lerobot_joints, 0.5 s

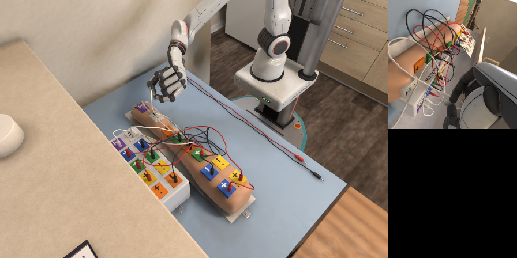R joints 25 6 122 80 67 134, 695 -59 206, 96 -7 -26, 6 100 -2, 0, tips 25 53 155, 27 78 157, 9 64 89, -14 61 79, -31 60 72. Torso joints 361. Base. Camera 1013 553 860, -39 -48 -79, -74 67 -3
{"j1.pos": 24.5, "j2.pos": 5.5, "j3.pos": 121.8, "j4.pos": 80.3, "j5.pos": 67.3, "j6.pos": 133.6, "grip.pos": 0, "thumb_x.pos": 24.5, "thumb_y.pos": 53.2, "thumb_z.pos": 154.5, "index_x.pos": 27.4, "index_y.pos": 78.0, "index_z.pos": 156.7, "middle_x.pos": 9.1, "middle_y.pos": 64.2, "middle_z.pos": 89.0, "ring_x.pos": -14.1, "ring_y.pos": 60.8, "ring_z.pos": 79.2, "little_x.pos": -31.2, "little_y.pos": 59.5, "little_z.pos": 72.1, "t1.pos": 361.4, "forward.pos": 0.0, "left.pos": 0.0, "turn_left.pos": 0.0}

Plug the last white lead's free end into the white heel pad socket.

{"j1.pos": 22.5, "j2.pos": 6.8, "j3.pos": 122.8, "j4.pos": 86.1, "j5.pos": 66.2, "j6.pos": 130.8, "grip.pos": 0, "thumb_x.pos": 27.5, "thumb_y.pos": 68.2, "thumb_z.pos": 146.5, "index_x.pos": 28.3, "index_y.pos": 64.0, "index_z.pos": 148.7, "middle_x.pos": 9.1, "middle_y.pos": 64.1, "middle_z.pos": 87.9, "ring_x.pos": -14.3, "ring_y.pos": 61.1, "ring_z.pos": 78.7, "little_x.pos": -30.7, "little_y.pos": 59.5, "little_z.pos": 72.2, "t1.pos": 361.5, "forward.pos": 0.2, "left.pos": 0.0, "turn_left.pos": 0.0}
